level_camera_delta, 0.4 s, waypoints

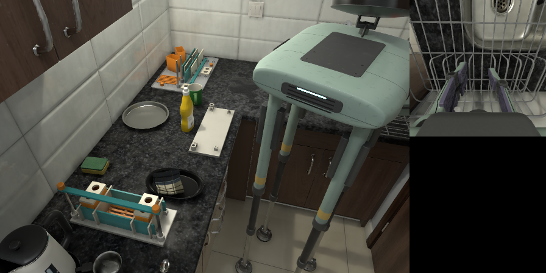R 925 777 1229, 0 100 0, 26 0 96, 45. Base. Camera 907, 0 65 76, 100 0 0

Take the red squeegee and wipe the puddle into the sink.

R546464543500469485500 B500500500
